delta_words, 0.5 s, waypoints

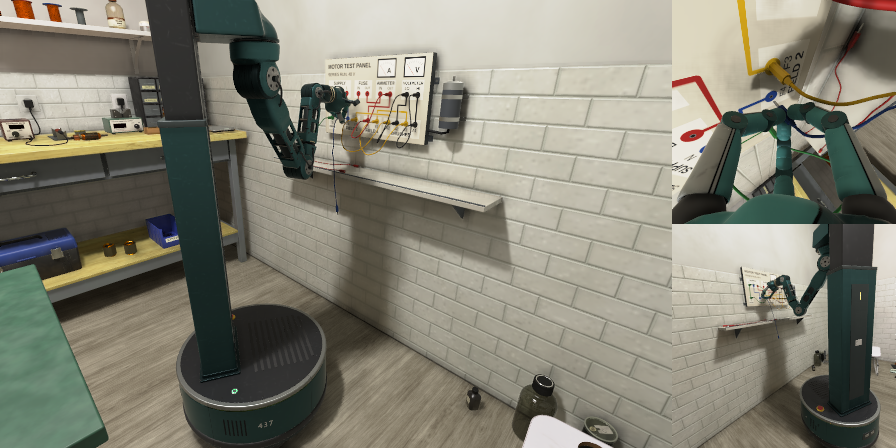R 25 115 1505, 25 60 76, -74 63 -25, 6, tips 0 -7 149, 12 7 152, -11 6 152. Base. Camera 1133, 0 37 93, 100 -1 0

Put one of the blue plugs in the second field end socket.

R right 6 away 4 tipnear 1 tipleft 1 close 6t500501499i490494494m510494495 B500500500
